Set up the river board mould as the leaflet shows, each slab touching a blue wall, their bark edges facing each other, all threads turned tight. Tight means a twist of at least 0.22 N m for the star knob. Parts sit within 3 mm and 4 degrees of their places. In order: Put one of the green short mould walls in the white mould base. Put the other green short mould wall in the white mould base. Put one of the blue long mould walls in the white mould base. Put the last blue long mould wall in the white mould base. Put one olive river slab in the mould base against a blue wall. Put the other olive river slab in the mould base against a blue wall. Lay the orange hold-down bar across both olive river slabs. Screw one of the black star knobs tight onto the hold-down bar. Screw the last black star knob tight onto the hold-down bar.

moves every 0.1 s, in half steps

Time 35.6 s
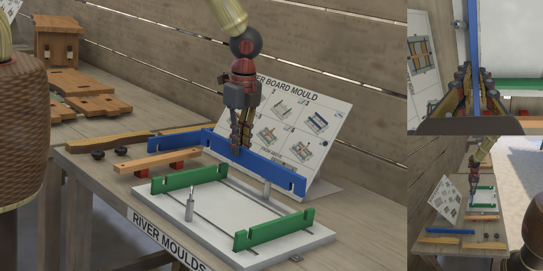C519 R536618590507600507422510438012e459474582

hold
hold
hold
R498496500500500498500
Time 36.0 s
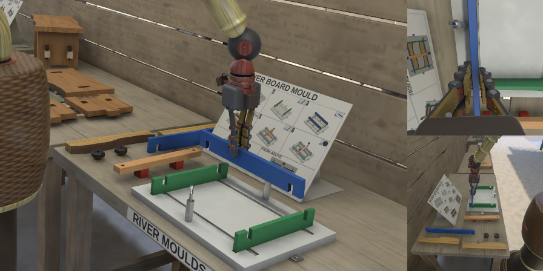C519 R536619590507600507422510438012e459474582

hold
R502498494
R513500483
R522506470
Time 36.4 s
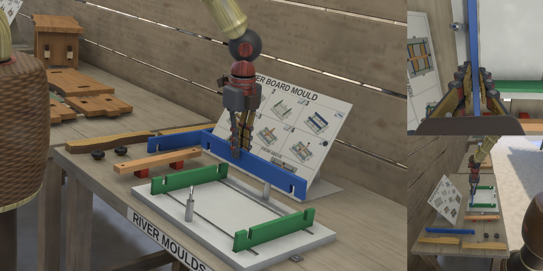C519 R537620588508599507422510438012e459475581

R528508464500500498500
R526512466
R518512477500500496500
R509514485
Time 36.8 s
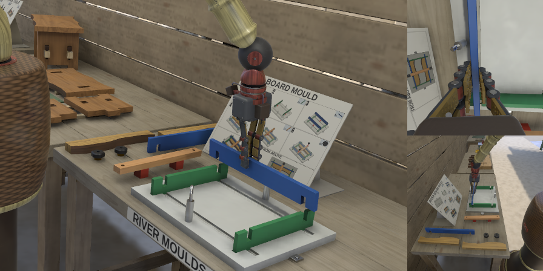C519 R543624582508599507422511438012e463480578

R502510494
R496506498
R494502498
R494498498
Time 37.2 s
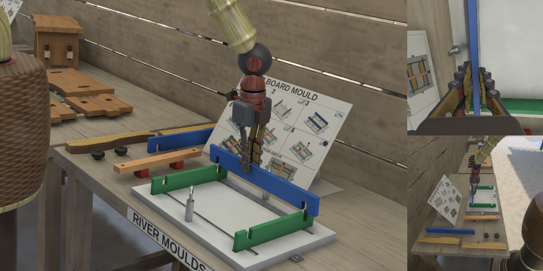C519 R543626581509599507422511438012e464482577

R494496496
R496496498498500504500
R500498502493500509500
R504502506489500511500
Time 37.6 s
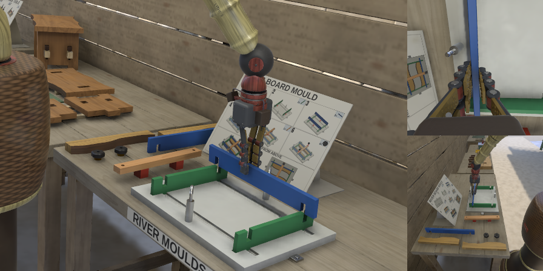C519 R543626580506600505422508438012e465483578

R503512508491500509500
R502516504494500504500
R498518502
R496516500
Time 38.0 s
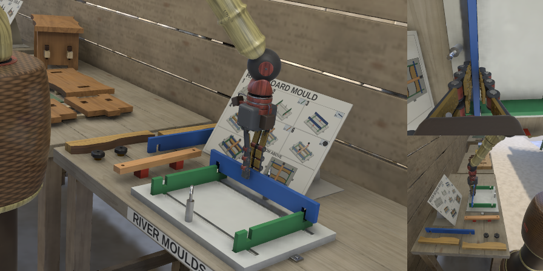C519 R544631581501600501422501438012e468488580

R494516500
R496514500
R498514500
R498514500
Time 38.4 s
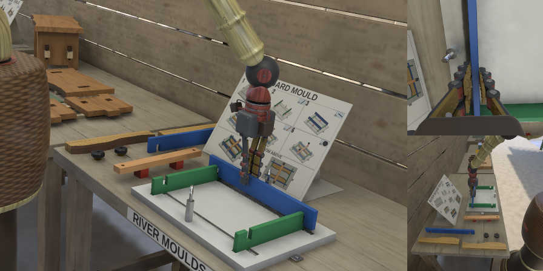C519 R544634581501600501422501438012e469492580

R498510500
R498506500
R498506500
R496504500
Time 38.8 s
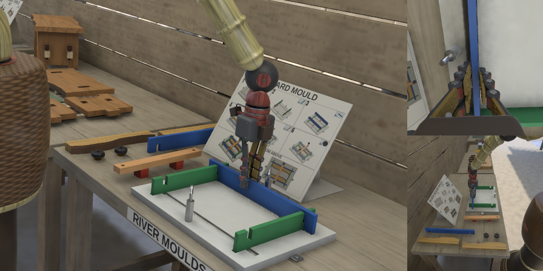C519 R544637581501600501422501437012e469493580

Re502524500
hold
hold
R498500502
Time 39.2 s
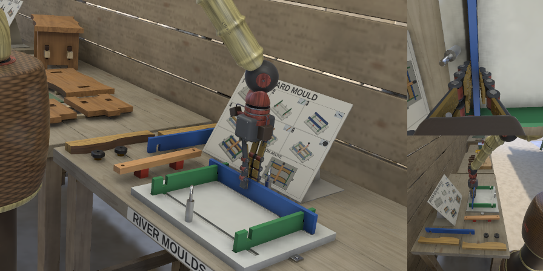C519 R544637581501600501422501437012e469494580

R498496502500500500500
R500496504
R500498504
R498498502
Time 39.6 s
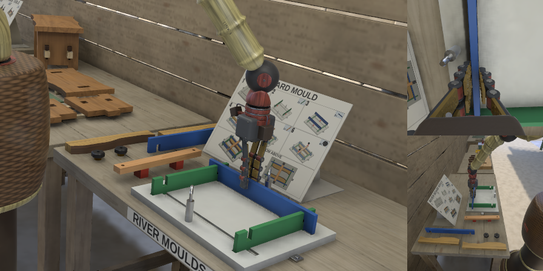C519 R544637581501600500422501437012e469494580

R496498500
R494498498
R492498497
R494498498
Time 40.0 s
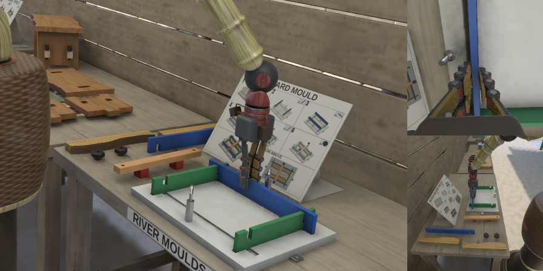C519 R544637581501600501422502437012e469493580

R496500500
R498498502
R500498502
hold
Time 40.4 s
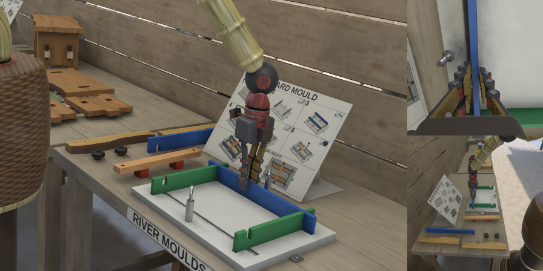C519 R544638581500600501422501437012e469494580

hold
hold
R498496502502500500511
hold
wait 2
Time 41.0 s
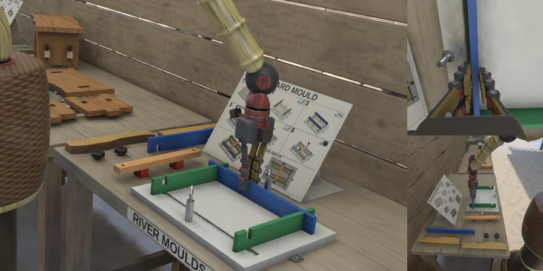C519 R544639581500600501422501437012e469495580

hold
R498496500
R496496498500500500500
hold
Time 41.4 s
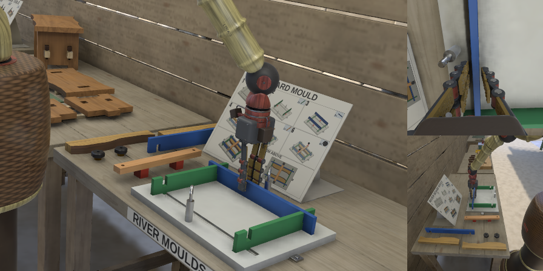C519 R544638581500600501422501437023e469495580

hold
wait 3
R498498500
hold
hold
